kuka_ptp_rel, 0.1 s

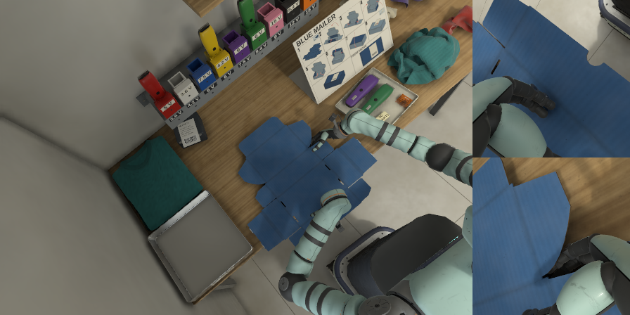R joints 47 13 -21 59 81 -70 97, 599 0 41, -9 96 -26, 60 -16 -78, 44, tips 13 11 104, 17 68 105, 4 68 105. L joints 40 35 -48 118 80 -124 20, 396 135 43, 21 58 -79, -16 82 55, 65, tips 13 -1 104, 18 -79 105, 4 -78 105. Torso joints 259. Base. Camera 245 323 1268, 38 -5 -92, -56 -81 -19

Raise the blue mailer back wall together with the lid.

R: PTP_REL {A1 -0.03, A2 0.01, A3 0.00, A4 0.12, A5 -0.05, A6 -0.04, A7 0.10}
R: GRIP(44.3)
L: PTP_REL {A1 1.69, A2 -1.77, A3 1.07, A4 -4.14, A5 -0.32, A6 0.81, A7 -2.68}
L: GRIP(65.6)
